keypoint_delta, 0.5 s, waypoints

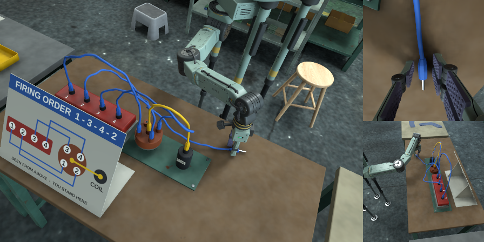R 316 861 619, 7 100 -1, 11 0 99, 32. Base. Camera 1742, 10 76 64, 99 -13 0

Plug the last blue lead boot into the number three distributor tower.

R500501500504500531497500468 B500500500
